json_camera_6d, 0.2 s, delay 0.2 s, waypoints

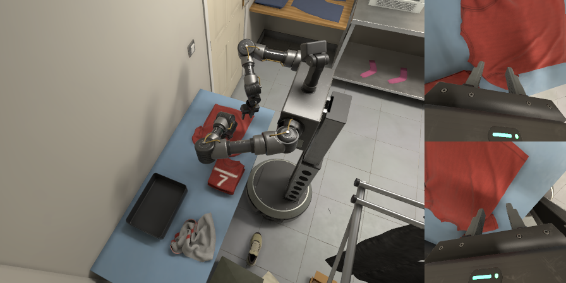R 230 -164 1742, -8 49 87, 96 -19 20, 47. L 74 -30 1663, -11 25 96, 79 -57 24, 48. Base. Camera 1573, -6 -52 -85
{"right": {"position": [0.230, -0.164, 1.742], "rotation": [-0.264, -0.851, 0.455, 0.961, -0.191, 0.200], "gripper": 0.047}, "left": {"position": [0.074, -0.030, 1.663], "rotation": [-0.608, -0.782, 0.134, 0.786, -0.571, 0.237], "gripper": 0.048}, "base": [0.000, 0.000, 0.000]}

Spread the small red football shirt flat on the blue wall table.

{"right": {"position": [0.239, -0.174, 1.758], "rotation": [-0.396, -0.831, 0.391, 0.913, -0.309, 0.267], "gripper": 0.047}, "left": {"position": [0.098, -0.022, 1.674], "rotation": [-0.668, -0.736, 0.111, 0.731, -0.621, 0.283], "gripper": 0.048}, "base": [0.000, 0.000, 0.000]}
